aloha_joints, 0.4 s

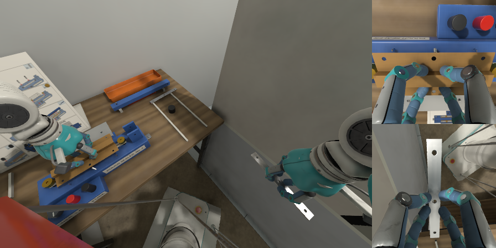R joints -6 -2 -21 113 -5 -108 -77, 281 -173 126, 0 -1 -100, -8 100 -1, 20, tips 0 -14 122, 19 0 123, 0 19 123, -16 0 123. L joints -28 28 -10 124 19 -91 29, 167 360 95, -2 3 -100, -97 -25 1, 28, tips 0 21 122, 21 0 122, 0 -20 122, -20 0 123. Torso joints 651. Base. Head 20 55. Camera 143 25 455, 54 20 -82, 34 -94 0
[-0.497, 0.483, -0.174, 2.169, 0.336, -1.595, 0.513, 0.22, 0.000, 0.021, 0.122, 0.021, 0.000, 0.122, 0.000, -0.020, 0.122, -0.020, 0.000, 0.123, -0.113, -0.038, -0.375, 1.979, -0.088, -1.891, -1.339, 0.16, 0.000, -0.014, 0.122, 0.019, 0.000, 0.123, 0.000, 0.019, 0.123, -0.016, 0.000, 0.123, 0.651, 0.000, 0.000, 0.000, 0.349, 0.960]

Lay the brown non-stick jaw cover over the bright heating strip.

[-0.499, 0.486, -0.172, 2.162, 0.348, -1.582, 0.501, 0.11, 0.000, 0.011, 0.118, 0.006, 0.001, 0.115, 0.001, -0.006, 0.116, -0.005, 0.001, 0.116, -0.113, -0.038, -0.375, 1.980, -0.088, -1.892, -1.339, 0.04, 0.000, -0.007, 0.118, 0.006, 0.000, 0.117, 0.000, 0.006, 0.117, -0.004, 0.000, 0.116, 0.651, 0.000, 0.000, 0.000, 0.349, 0.960]
